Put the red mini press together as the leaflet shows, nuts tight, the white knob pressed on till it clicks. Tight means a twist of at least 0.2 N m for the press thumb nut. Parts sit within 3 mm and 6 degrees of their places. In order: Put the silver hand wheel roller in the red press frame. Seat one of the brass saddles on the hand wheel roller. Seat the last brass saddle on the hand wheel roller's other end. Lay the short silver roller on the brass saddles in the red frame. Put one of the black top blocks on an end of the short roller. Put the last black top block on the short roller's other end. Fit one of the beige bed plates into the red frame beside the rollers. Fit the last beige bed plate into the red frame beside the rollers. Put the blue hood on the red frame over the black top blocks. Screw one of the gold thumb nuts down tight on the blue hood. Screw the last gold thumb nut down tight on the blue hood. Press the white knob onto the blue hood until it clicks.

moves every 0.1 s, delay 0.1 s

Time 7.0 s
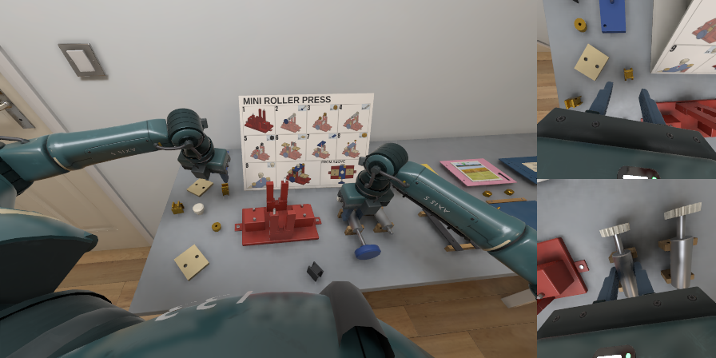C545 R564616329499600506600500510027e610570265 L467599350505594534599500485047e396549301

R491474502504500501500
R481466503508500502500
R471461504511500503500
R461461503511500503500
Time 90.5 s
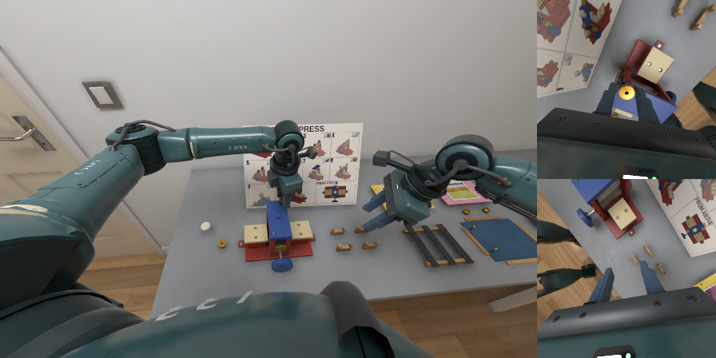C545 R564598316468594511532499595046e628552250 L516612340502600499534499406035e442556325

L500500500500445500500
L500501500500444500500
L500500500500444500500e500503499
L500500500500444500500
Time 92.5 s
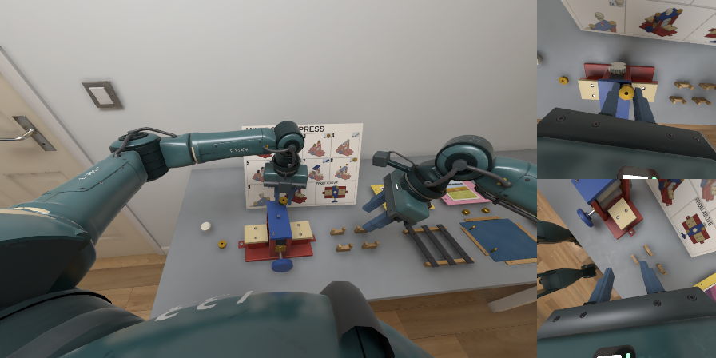C545 R564598316468594511532499595046e628552250 L516612340501600499598498482025e443558324

L500500500500556499500
L500500500501556499500
L500500500501556499500
L500500500500556500500
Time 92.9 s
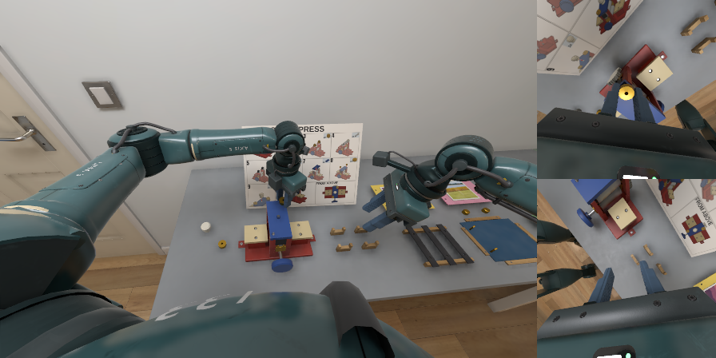C545 R564598316468594511532499595046e628552250 L516612340502600499552498414025e442556325

L500500500500556500500
L500500500500556500500
L500500500501556500500
L499500500501556500500
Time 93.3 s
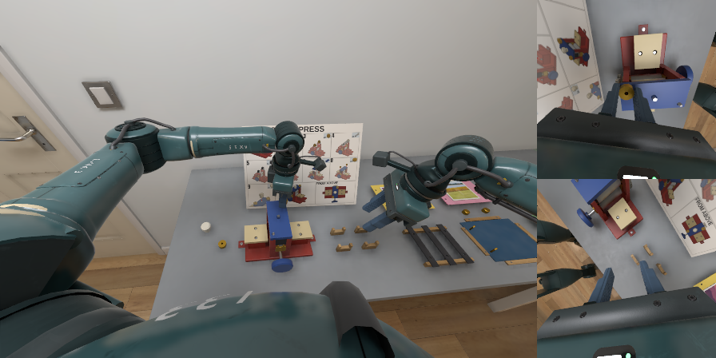C545 R564598316468594511532499595046e628552250 L516612340502600499470499405025e442554325

L499499500501556500500
L499499500501556500500
L500499500501556500500
L500499500500556500500
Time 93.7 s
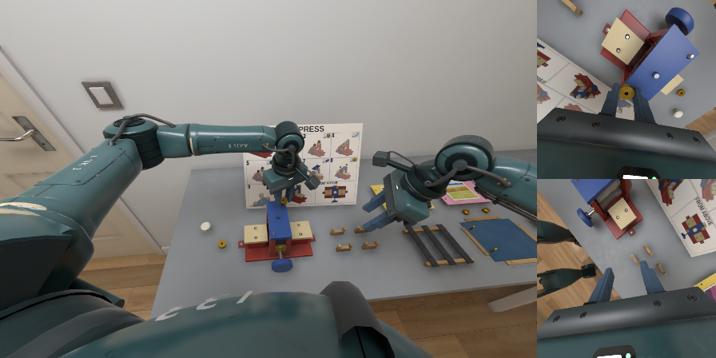C545 R564598316468594511532499595046e628552250 L516613339501600499409501459025e442552325

L499499500500556499500
L499499500500556499500
L499499500500556500500
L499499501501556500500
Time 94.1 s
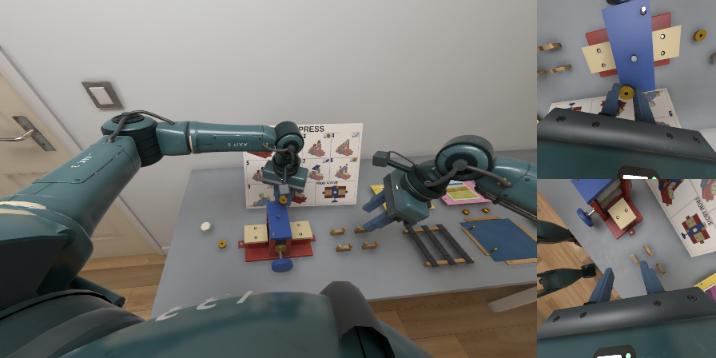C545 R564598316468594511532499595046e628552250 L516613339502600499409502542025e442550326

L500499501501552500500
L500499501500532500500
L500499501500511500500
hold
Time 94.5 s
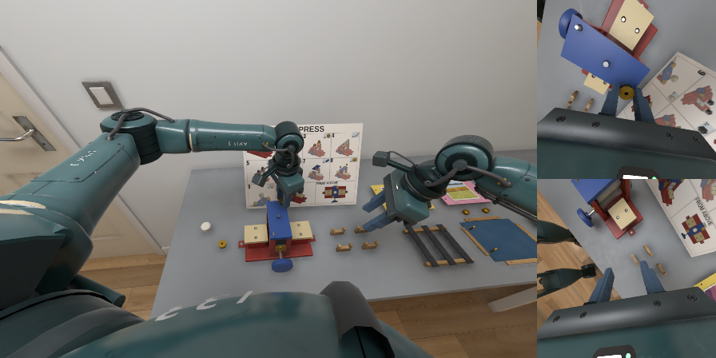C545 R564598316468594511532499595046e628552250 L516613340502600499457502590025e442549326

hold
L499499500500496500510
L499499500500489500500
L500500499500471500500
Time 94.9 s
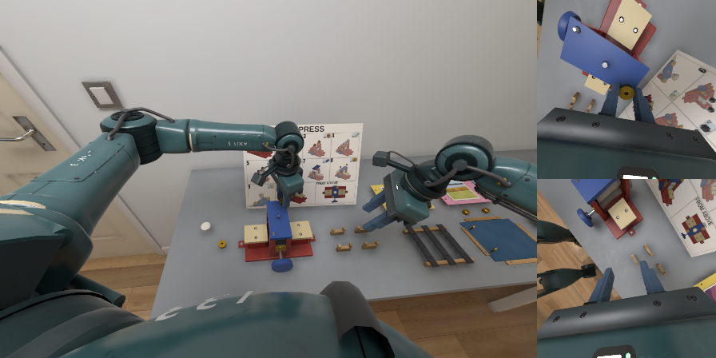C545 R564598316468594511532499595046e628552250 L516612340502600499457502590029e442549326

L501501499500454500500
L501501499500446500500
L500500500499444500500
L500500500499444500500e500500500
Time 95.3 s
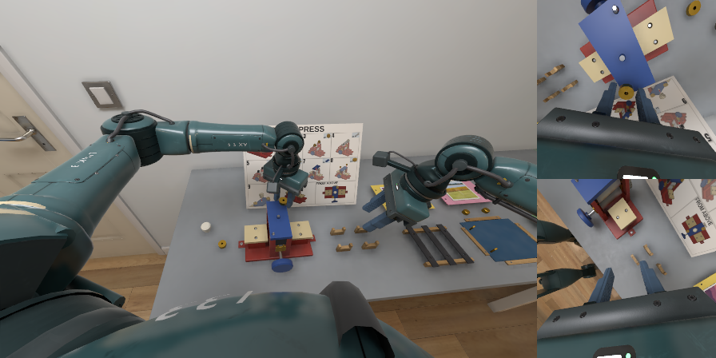C545 R564598316468594511532499595046e628552250 L516612340502600499419502559035e442550326

L500500500500444500500
L500500499500444500500
L500500499500444500500
L500500500500444500500
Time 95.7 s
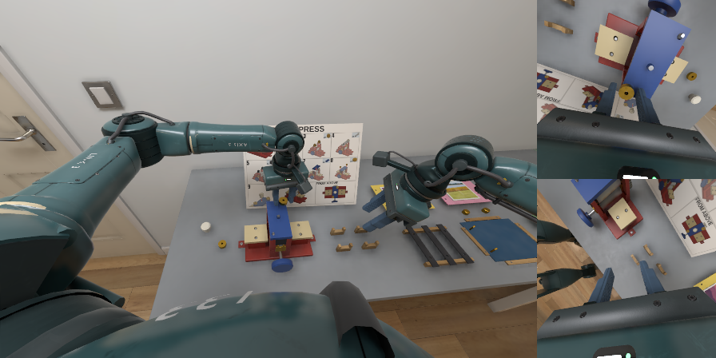C545 R564598316468594511532499595046e628552250 L516612339502600499405501468035e442551326

L501500501500445500500
L500500500499444500500
L500500500499444500500
L500500500500444500500
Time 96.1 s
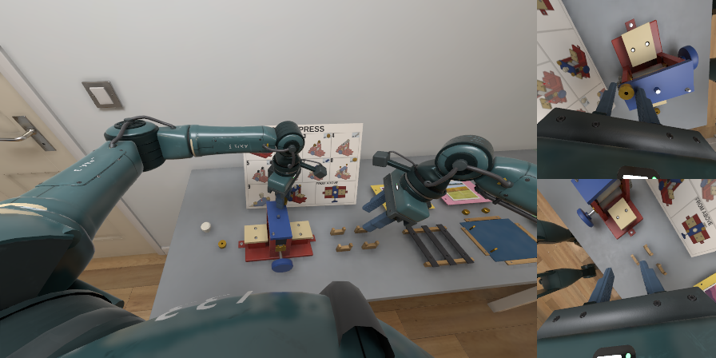C545 R564598316468594511532499595046e628552250 L516612339501600499461499408035e442553325

L500500500500444500500
L500500500500444500500
L500500500500444500500
L500500500500444500500
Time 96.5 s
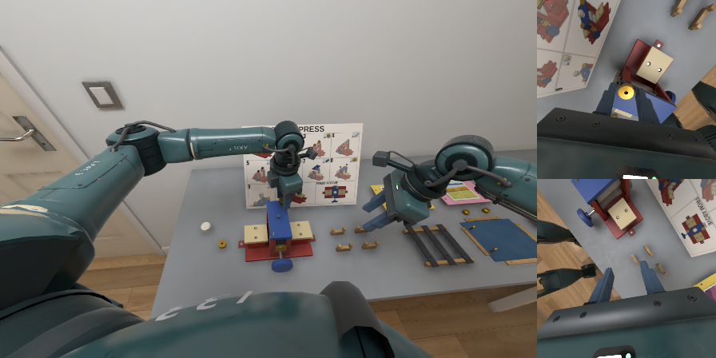C545 R564598316468594511532499595046e628552250 L516612340502600499544498410035e442556325

L500501500500444500500e499503499
L500501500500444500500
L500500500500444500500
L500500500499444500500
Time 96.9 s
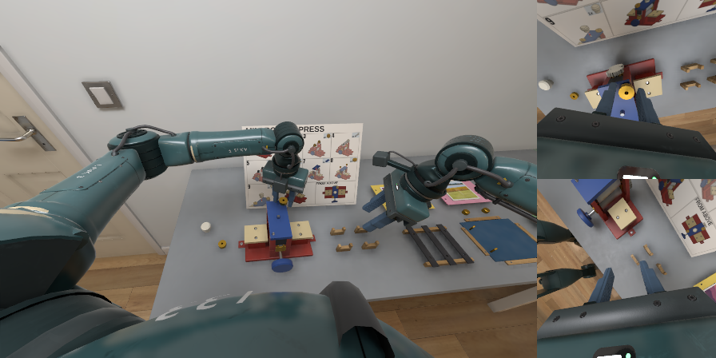C545 R564598316468594511532499595046e628552250 L516613340502600499596498473035e442558324

L500500500499444500500
L500500500500444500500
L500500499500444501500
L500500499499445500500
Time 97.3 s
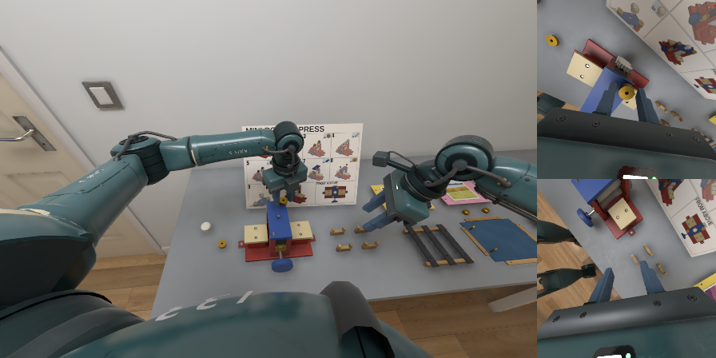C545 R564598316468594511532499595046e628552250 L516612340502600499589499546035e442561323

L500500500499449500465e500504499
L500500500500471500500
L500500500500499500500
L500500499500527500500
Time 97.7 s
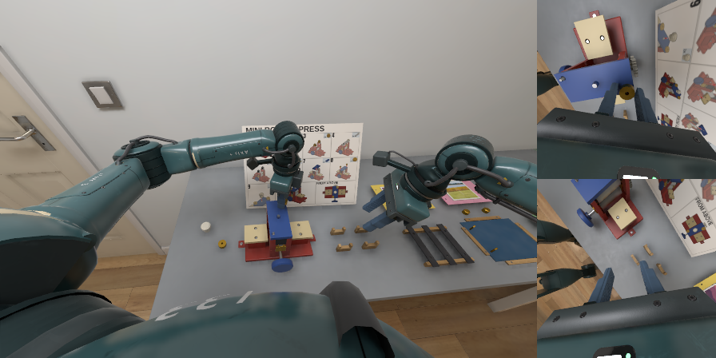C545 R564598316468594511532499595046e628552250 L516612340502600499531500595026e443563323

L500500499500547500500
L500500499500556500500
L500500499500557500500
L500500499500556500500
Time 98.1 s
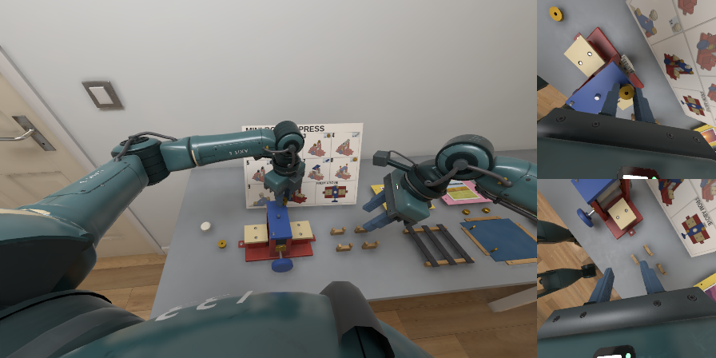C545 R564598316468594511532499595046e628552250 L516612340502600499578499562025e442561323

L500500499500557500500
L500500499501557500500
L500500499501557500500
L500500500500557500500
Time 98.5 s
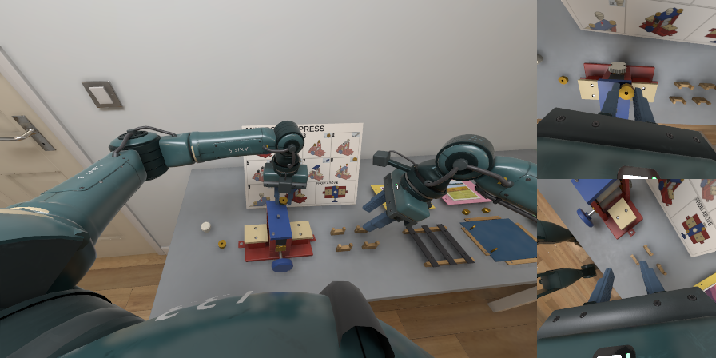C545 R564598316468594511532499595046e628552250 L516612340502600499598498483025e442558324

L500500500500557500500
L500500499500556500500
L500500499500556500500
L500500499500556500500
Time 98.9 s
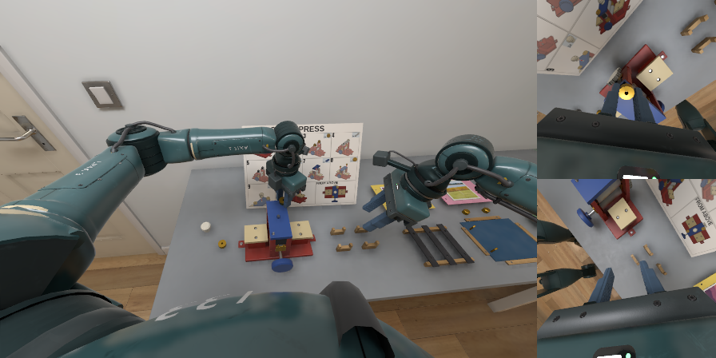C545 R564598316468594511532499595046e628552250 L516612340502600499551498414025e442555325

L500500499500556500500
L500500499500556500500
L500500499501556500500
L500500499501556499500
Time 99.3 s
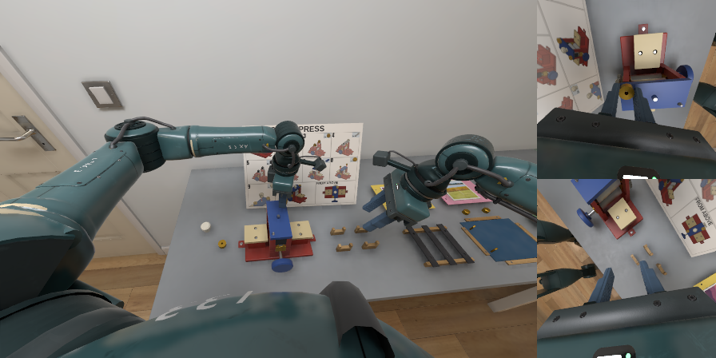C545 R564598316468594511532499595046e628552250 L516612340501600499480499402025e442553325

L500500499500556499500
L500500499500556500500
L500500499500556500500
L500500499500556500500
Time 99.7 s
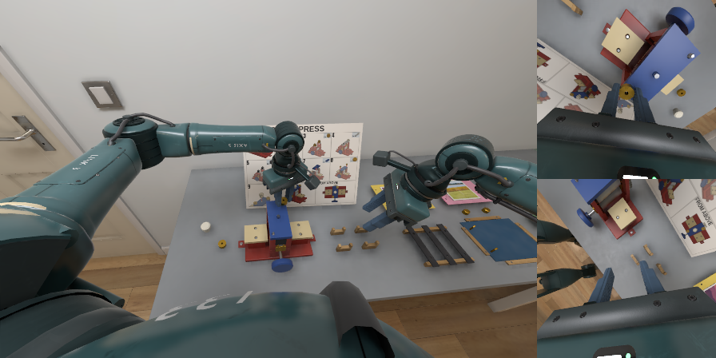C545 R564598316468594511532499595046e628552250 L516612340502600499409501460025e442552326

L500500499500556500500
L499500499500556500500
L499500500501556500500
L499500500501556500500
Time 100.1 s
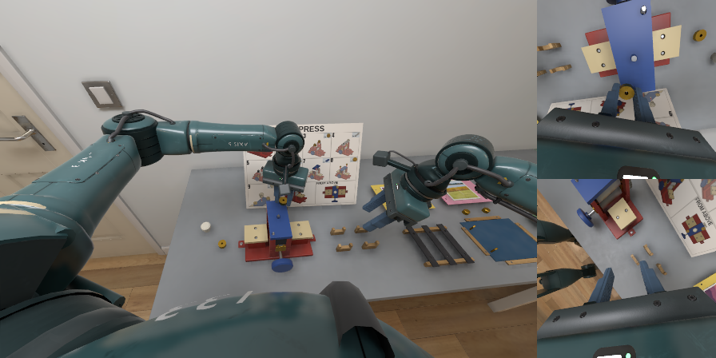C545 R564598316468594511532499595046e628552250 L516613339501600499409502542025e442550326

L499500500500552500500
L499500500500533500500
hold
L499499500500502500500
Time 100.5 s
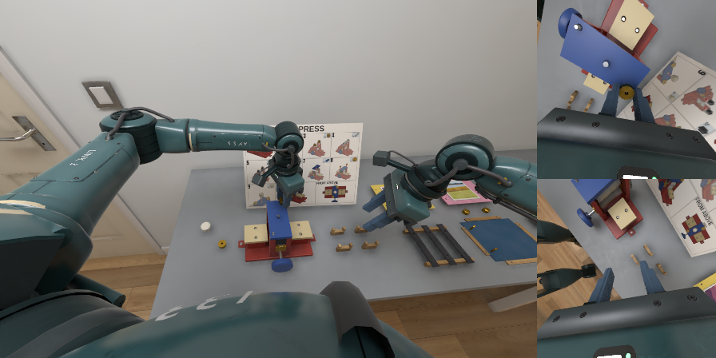C545 R564598316468594511532499595046e628552250 L516613340502600499455502589025e442549326

hold
hold
L499499500500495500510
L499499500500488500500
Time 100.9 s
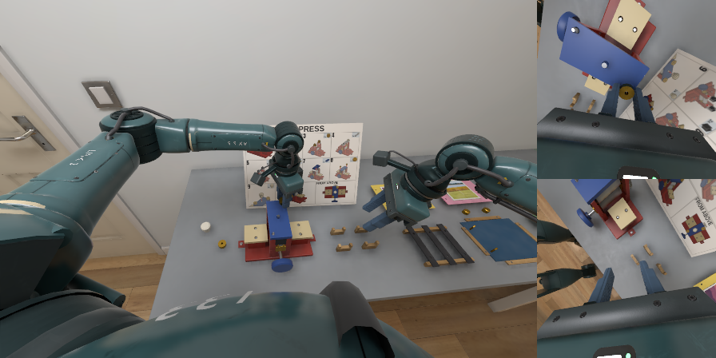C545 R564598316468594511532499595046e628552250 L516613339502600499460502592025e442549326

L500500500500470500500
L500500500500453500500
L500500500499445500500
L500500500499443500500
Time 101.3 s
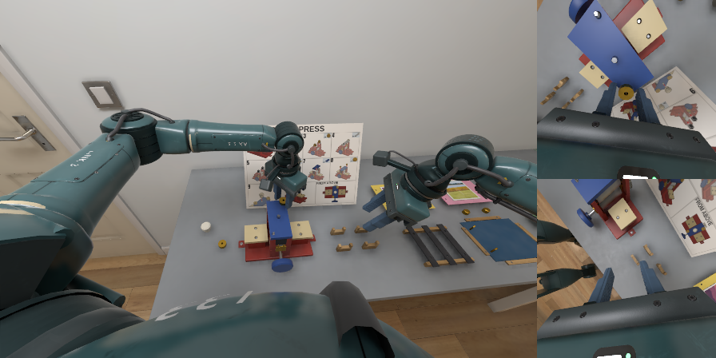C545 R564598316468594511532499595046e628552250 L516612339502600499425502566035e442550326

L501500500500443500500e501500500
L501500499500443500500
L500500499500443500500
L500500500500443500500
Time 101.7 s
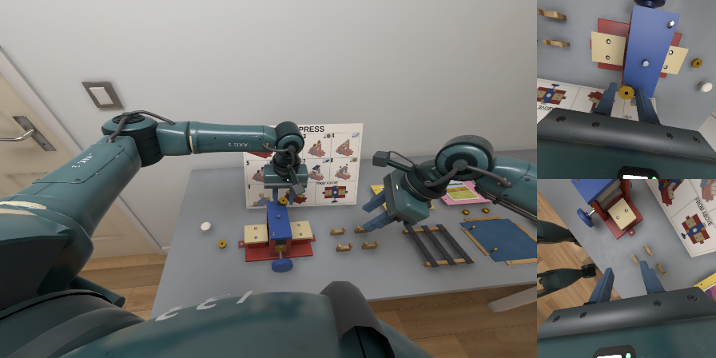C545 R564598316468594511532499595046e628552250 L516613339502600499401501487035e442551326

L500500501500444500500
L500500500500444500500
L500500500500443500500
L500500500500443500500
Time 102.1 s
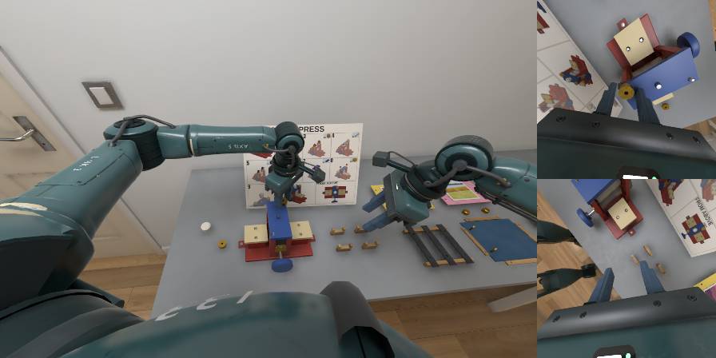C545 R564598316468594511532499595046e628552250 L516613339501600499445500416035e442553325

L500500500500444500500
L500500500500443500500
L500501500500443500500
L500500500500444500500e499503499
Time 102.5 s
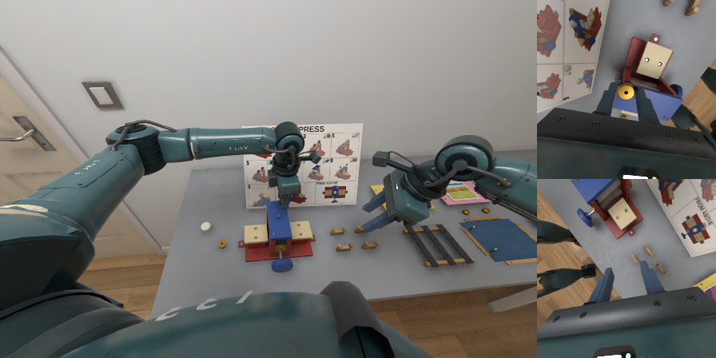C545 R564598316468594511532499595046e628552250 L516613339501600499528499404035e442555325

L500500500500443499500
L500500500500443500500
L500501500499443500500
L500500500499443500500
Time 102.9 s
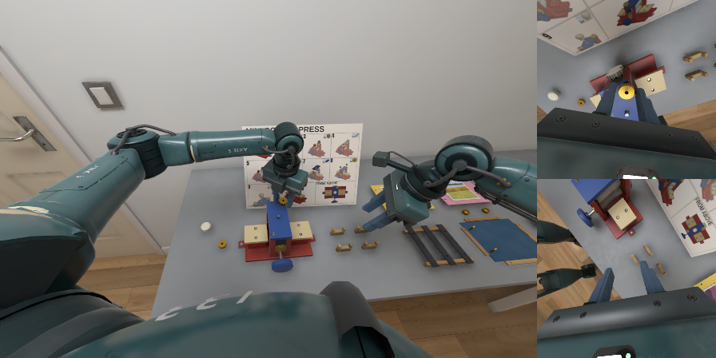C545 R564598316468594512532499595046e628552250 L516613340502600499591498459035e442558324

L500500500500444500500
L500500500500448500500
L500500500500467500500
L500500500
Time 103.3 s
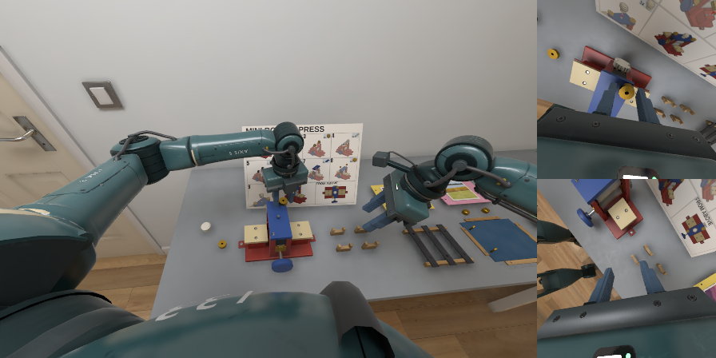C545 R564598316468594511532499595046e628552250 L516613340502600499592498540035e442561323

L500500500500498500500
hold
L500500500
L500500500500501500465
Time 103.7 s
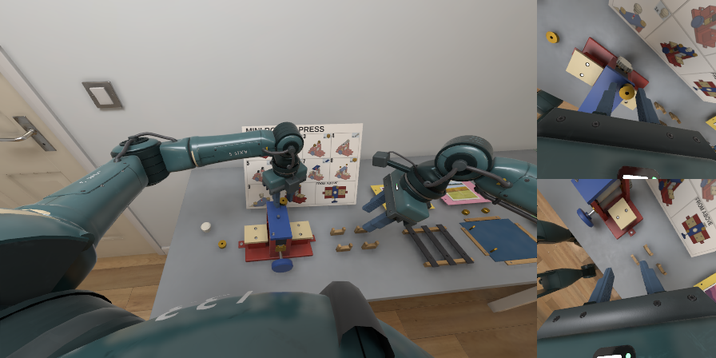C545 R564598316468594511532499595046e628552250 L516613340502600499587499549035e442561323

L500500500500505500500
L500500500500511500500
L499500500500529501500
L500500500500547500500
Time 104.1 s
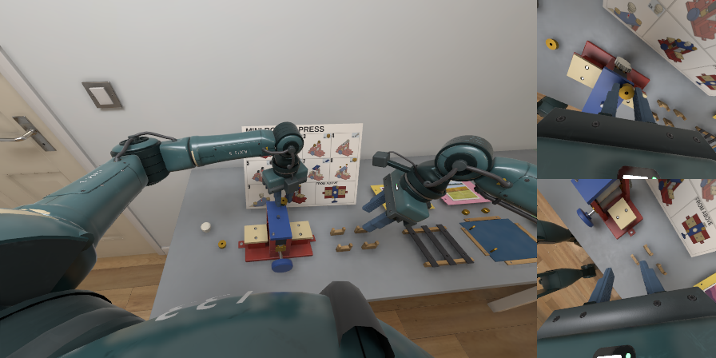C545 R564598316468594511532499595046e628552250 L516613340502600499593498537024e442561323

L500500500500556500500
L500500500501557500500
L500500500501558500500
L500500500501558500500
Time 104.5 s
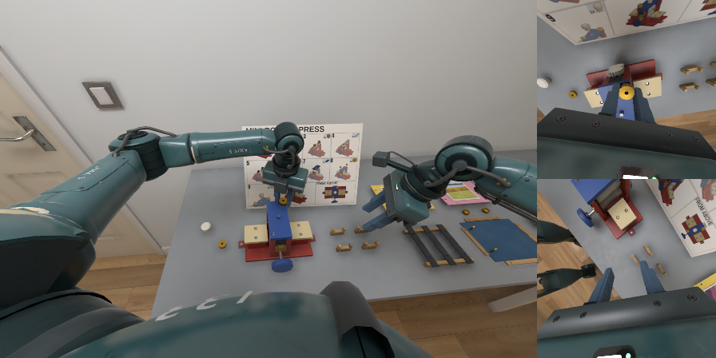C545 R564598316468594511532499595046e628552250 L516613340502600499590498456024e442558324

L500500500500557500500
L500500500500557500500
L500500500501557500500
L500500500501557500500
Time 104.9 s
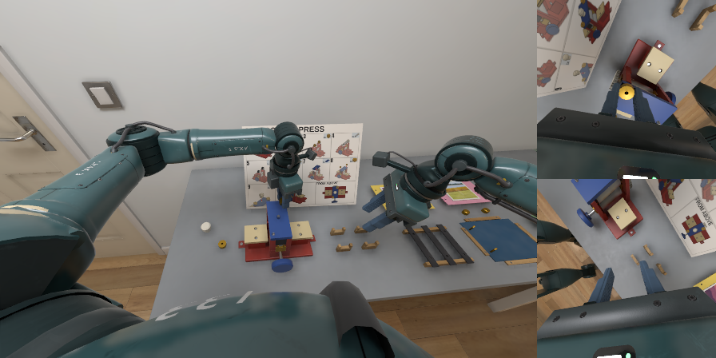C545 R564598316468594511532499595046e628552250 L516613340502600499525498403024e442556325

L500500499501557500500
L500500499501558500500
L500500499500558500500
L500499499500555500500
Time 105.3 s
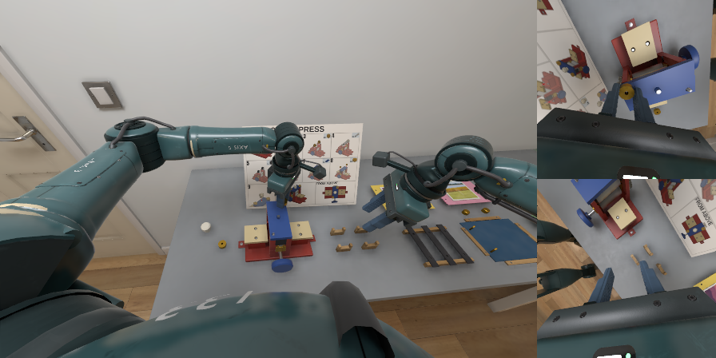C545 R564598316468594511532499595046e628552250 L516613340502600499442500419024e442554325

L500499499500541500500
L500499499500526500500
L500499499500520500500
L500499499500519500500
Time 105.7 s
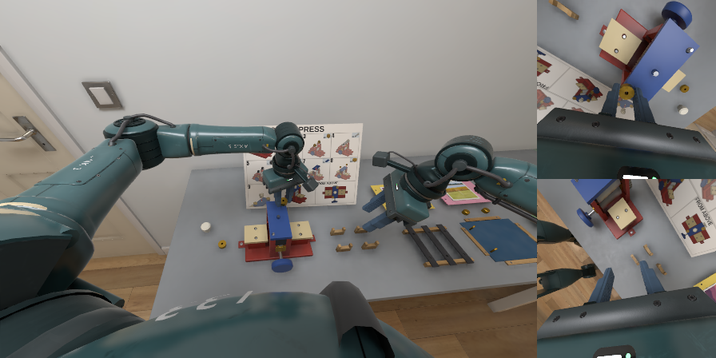C545 R564598316468594511532499595046e628552250 L516613340501600499408501460024e442552325

L500499499500514500500
L500500500500495500500
hold
hold
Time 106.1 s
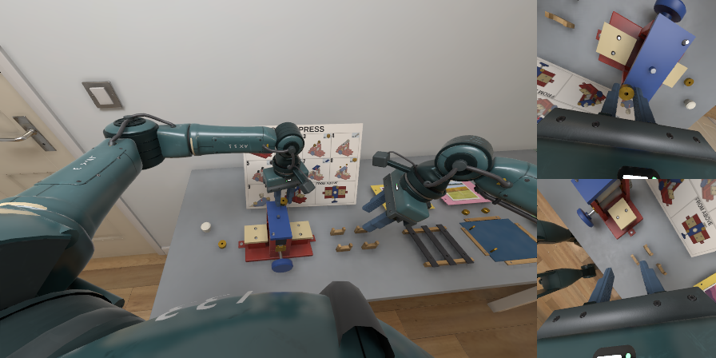C545 R564598316468594511532499595046e628552250 L516613339501600499406501467025e442552326

hold
hold
L500500501500505500500
L500500501500510500500
L500500500500509500500
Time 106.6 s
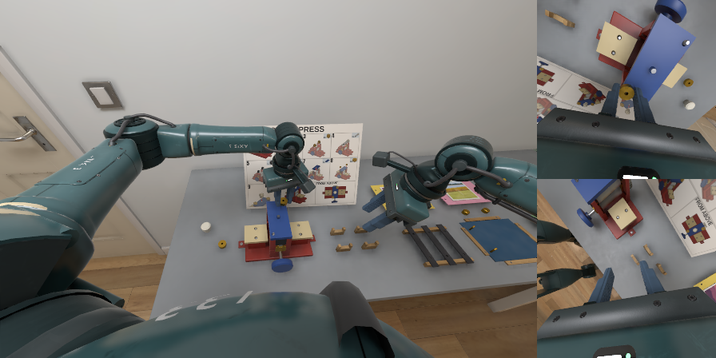C545 R564598316468594512532499595046e628552250 L516613340501600499405501470025e442552326

L500500500500505500500
hold
hold
hold
L500500500500507500500
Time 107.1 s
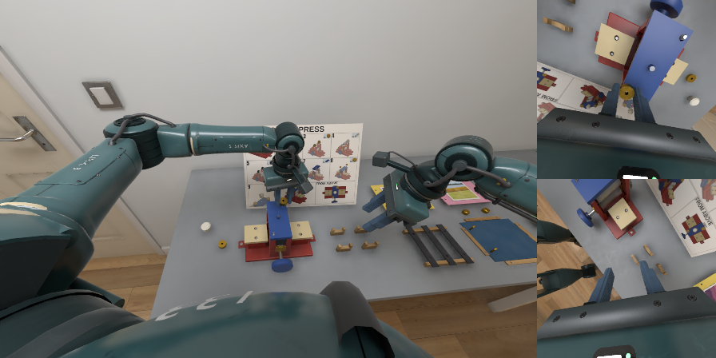C545 R564598316468594511532499595046e628552250 L516613340501600499403501475025e442552326

L500500500500513500500
L500500500500510500500
hold
hold
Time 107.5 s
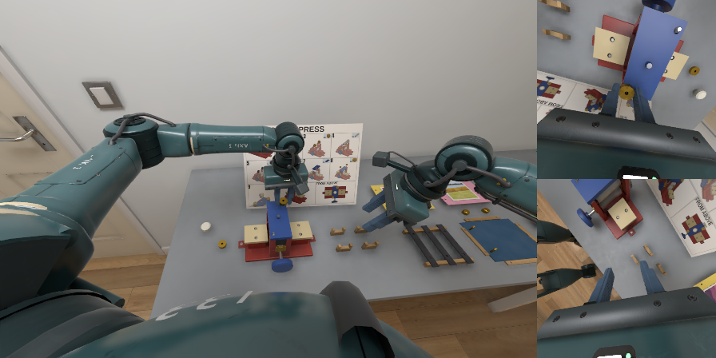C545 R564598316468594511532499595046e628552250 L516613340501600499401501487025e443552326

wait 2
L500500500500507500500
L500500500500512500500
L500500500500509500500
hold
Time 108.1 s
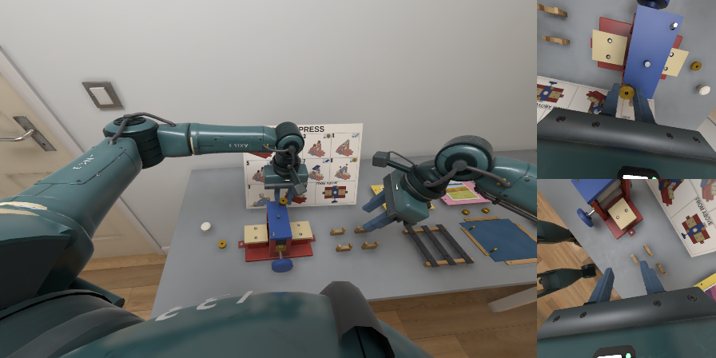C545 R564598316468594511532499595046e628552250 L516613340501600499400501493025e443551326

hold
hold
hold
L500500500500506500500
L500500500500512500500
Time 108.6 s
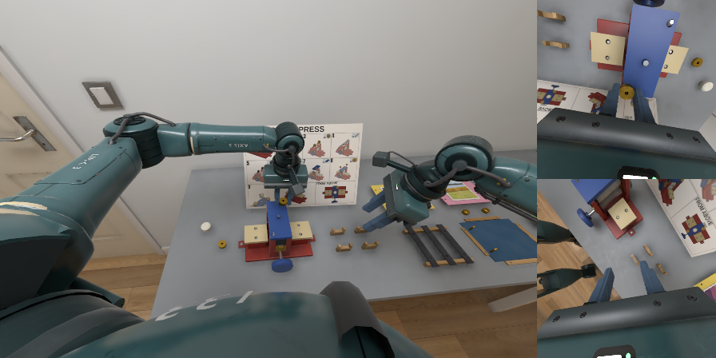C545 R564598316468594511532499595046e628552250 L516613340501600499400501500024e443551326

L500500500500509500500
hold
hold
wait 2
L500500500500506500500
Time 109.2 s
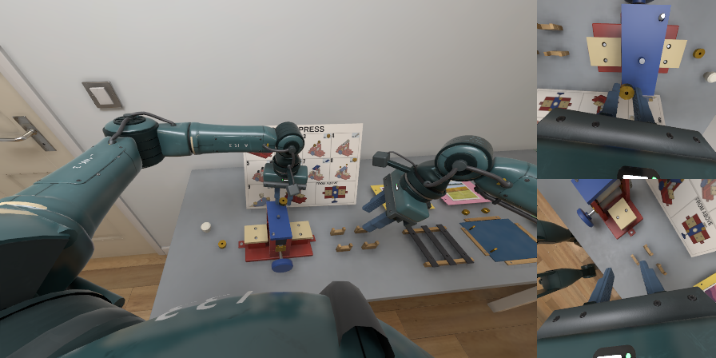C545 R564598316468594511532499595046e628552250 L516613340501600499401501511023e443551326

L500500500500511500500
L500500500500508500500
hold
hold
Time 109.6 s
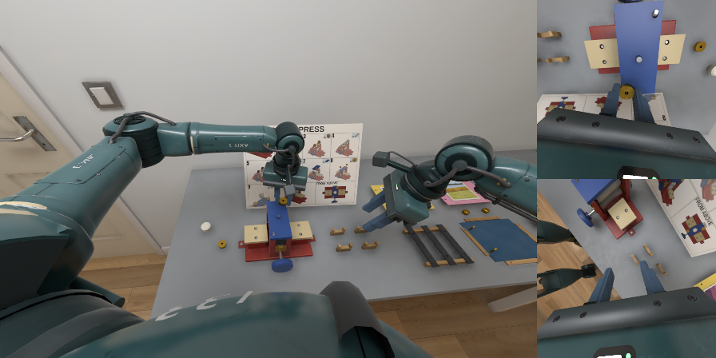C545 R564598316468594511532499595046e628552250 L516613340501600499402502519023e443551326

hold
hold
L500500500500508500500
L500500500500513500500
L500500500500510500500
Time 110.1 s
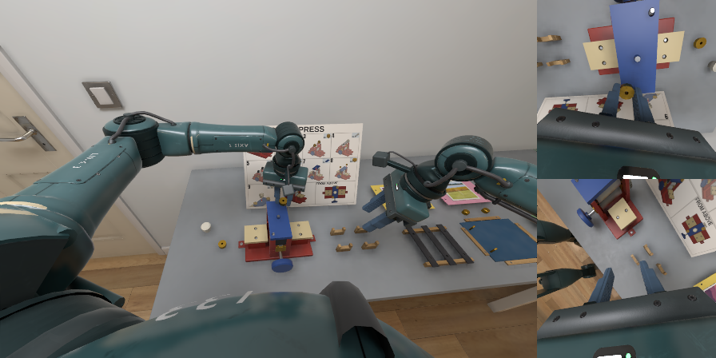C545 R564598316468594511532499595046e628552250 L516613340501600499403502526023e443551326

L500500499500505500500
hold
hold
hold
L500500499500502500515
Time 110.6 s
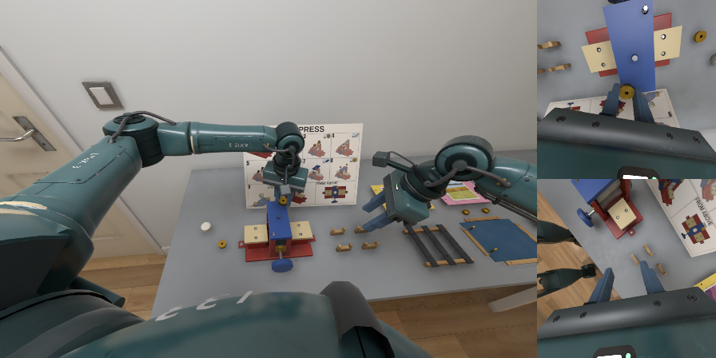C545 R564598316468594511532499595046e628552250 L516613340501600499405502530023e443551326

hold
hold
hold
L499497501
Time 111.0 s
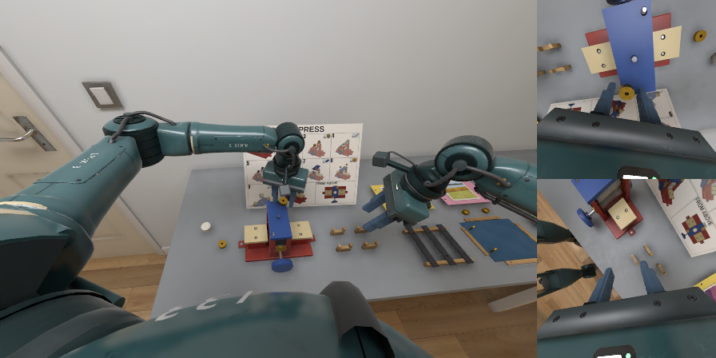C545 R564598316468594511532499595046e628552250 L516613339501600499405502532038e443551326

L499491501
L497484499500495500500
L493479498501487500500
L486479496501477500500
